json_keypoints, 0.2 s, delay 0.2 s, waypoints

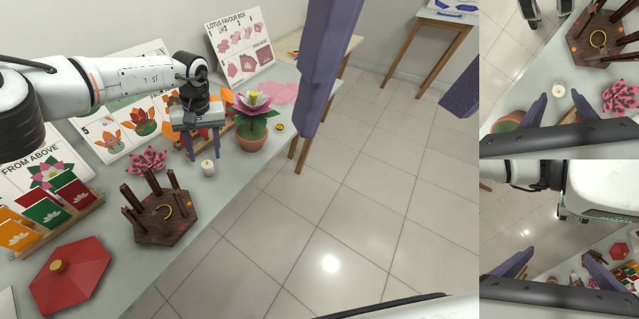R 263 -155 448, 0 0 -100, 0 100 0, 128. L 575 14 92, 0 0 -100, 0 100 0, 62. Base. Camera 147 -14 542, 65 -12 -75, -18 -98 0
{"right": {"points": [262.6, -155.1, 568.4, 262.5, -229.1, 448.4, 262.6, -81.1, 448.4]}, "left": {"points": [575.2, 13.6, 212.4, 574.7, 54.9, 92.5, 575.0, -27.0, 92.3]}, "base": [0.0, 0.0, 0.000]}

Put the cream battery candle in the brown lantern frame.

{"right": {"points": [262.7, -154.9, 568.7, 262.6, -228.8, 448.6, 262.7, -80.8, 448.7]}, "left": {"points": [576.0, 12.8, 155.2, 576.0, 49.7, 35.2, 576.1, -24.2, 35.2]}}
